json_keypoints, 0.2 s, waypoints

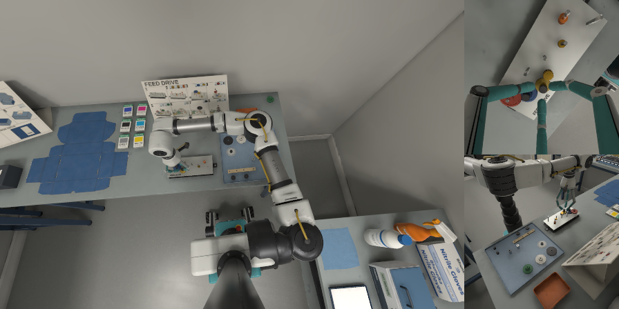R 417 215 875, 0 0 -100, -100 -1 0, 26, tips 0 -19 199, 17 10 199, -16 10 199. Base. Camera 107 -8 1790, 36 -4 -93, -12 -99 0
{"arm": {"points": [416.7, 215.4, 995.4, 440.0, 215.7, 875.4, 394.2, 215.2, 875.3], "thumb": [0.0, -19.0, 199.1], "index": [16.8, 10.1, 199.4], "middle": [-16.5, 9.8, 199.1]}, "base": [0.0, 0.0, 0.000]}

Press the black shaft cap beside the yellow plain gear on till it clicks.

{"arm": {"points": [416.7, 215.4, 995.2, 435.9, 215.7, 875.3, 398.4, 215.2, 875.2], "thumb": [0.0, -15.0, 199.1], "index": [12.8, 7.1, 199.4], "middle": [-13.5, 7.8, 199.1]}, "base": [0.0, -0.1, 0.000]}
